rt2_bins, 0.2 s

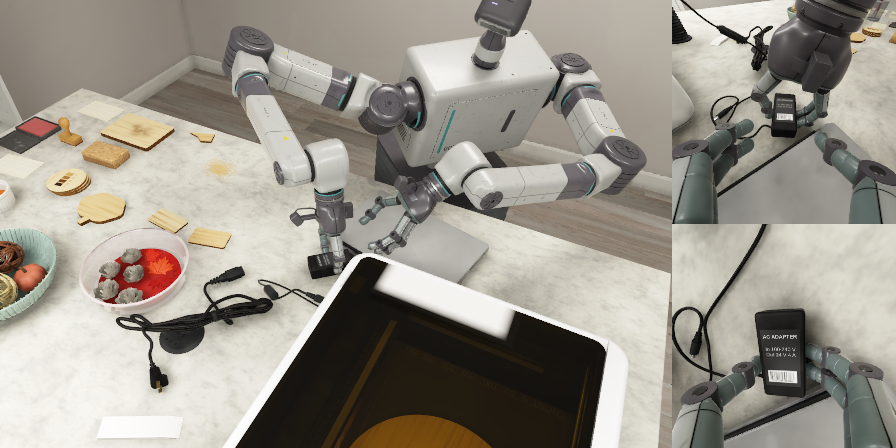R 402 -477 926, 19 0 -98, -98 5 -19, 41, tips 0 -29 145, 12 29 147, -12 29 147. L 409 -396 989, -4 -81 -59, -100 5 0, 66, tips 0 42 146, 12 -41 147, -12 -41 147. Camera 1132 -696 1748, -70 21 -68, 30 95 0

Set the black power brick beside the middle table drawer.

0 128 127 128 128 128 128 201 128 112 135 128 140 132 128 140 132 128 128 128 128 128 128 134 128 125 127 128 131 127 128 131 127
